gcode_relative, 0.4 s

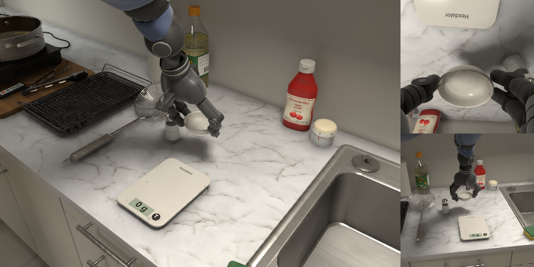R 722 -670 112, 36 0 -93, 0 100 0, 73, tips 0 -51 176, 15 44 178, -15 46 178. Camera 157 -1139 612, 63 51 -59, 63 -78 -1

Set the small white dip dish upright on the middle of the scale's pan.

G91 G1 X-86.7 Y-12.6 Z-15.6 A0.0 B0.0 C0.0 S58.7
